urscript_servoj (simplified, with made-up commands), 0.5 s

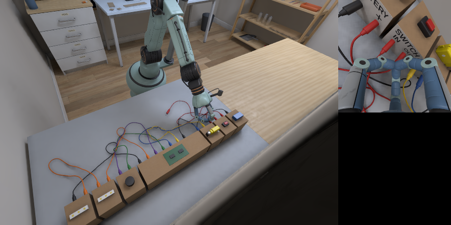R joints 5 4 110 48 14 21, 599 -14 39, 67 10 -73, 30 -94 15, 0, tips 0 -7 133, 6 4 130, -6 7 134. Torso joints 25. Base. Camera 845 -448 636, -50 38 -78, 54 84 6
servoj([0.0953, 0.0738, 1.9276, 0.8358, 0.2374, 0.3624])
rq_move(255)
set_thumb([0.000, -0.007, 0.133])
set_index([0.006, 0.004, 0.130])
set_middle([-0.006, 0.007, 0.134])
set_torso([0.025])
set_base([0.000, 0.000, 0.0000])

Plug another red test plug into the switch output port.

servoj([0.0924, 0.0823, 1.9313, 0.9650, 0.1991, 0.2318])
rq_move(236)
set_thumb([0.000, 0.011, 0.118])
set_index([-0.009, -0.005, 0.115])
set_middle([0.016, -0.009, 0.110])
set_base([0.000, 0.000, 0.0002])
